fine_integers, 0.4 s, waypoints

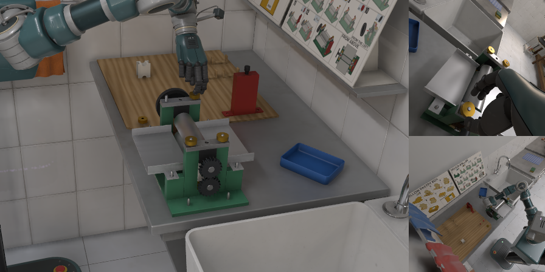R 506 -149 1052, 0 0 -100, -4 -100 0, 38, tips 15 20 124, 24 73 125, 6 74 125, -10 40 66, -22 40 59. Base. Camera -12 -1479 1739, 33 79 -51, 93 -35 6
50564,-14856,105166,-31398,631,27,3788,1497,2043,12431,2394,7303,12543,638,7360,12519,-979,4030,6608,-2178,3959,5908,0,0,0

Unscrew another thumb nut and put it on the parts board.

50495,-14955,102839,-31395,1233,106,3814,1549,2076,12424,2326,7300,12547,640,7377,12525,-979,4031,6619,-2168,3948,5897,-14,-1,1
